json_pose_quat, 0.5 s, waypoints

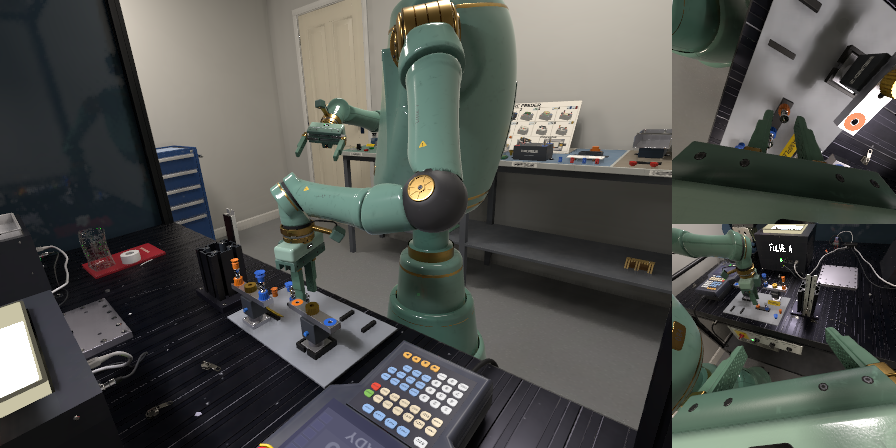R 321 -109 295, 23 82 -53, 97 -19 13, 110. L 292 299 68, -1 0 -100, 39 92 -1, 30. Base. Camera 109 954 450, 15 -93 -33, -99 -13 -8
{"right": {"position": [0.321, -0.109, 0.295], "rotation": [0.263, -0.655, -0.580, -0.408], "gripper": 0.110}, "left": {"position": [0.292, 0.299, 0.068], "rotation": [0.004, -0.197, -0.980, 0.002], "gripper": 0.030}, "base": [0.000, 0.000, 0.000]}

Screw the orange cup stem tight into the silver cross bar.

{"left": {"position": [0.292, 0.300, 0.034], "rotation": [0.004, -0.197, -0.980, 0.001]}}
